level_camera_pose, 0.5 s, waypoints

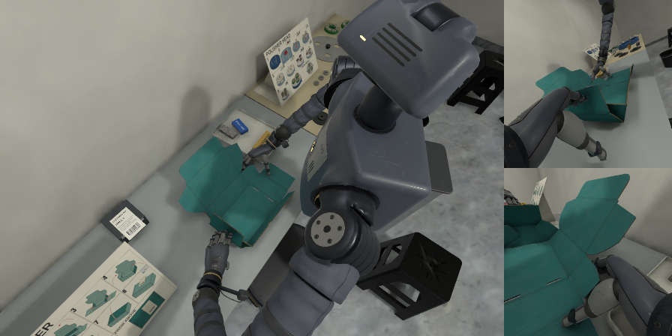R 78 1061 635, -10 80 -59, -98 -17 -6, 96, tips 28 -16 122, 21 106 124, 4 106 126, -12 107 122, -28 104 102. L -25 973 255, 18 88 43, -3 44 -90, 96, tips 15 12 123, 20 -103 125, 4 -107 125, -13 -107 122, -28 -104 102. Base. Camera 1077, 5 85 52, 100 -6 0
R520765409490580441402483494096t500500500i500500500m500500500r500500500l500500500 L494743314518588543497544410096t500500500i500500500m500500500r500500500l500500500 B500500500

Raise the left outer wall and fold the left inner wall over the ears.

R520767408488580441403477489091t467517500m500499500 L507744323509589546529542414096i501495498m500501500
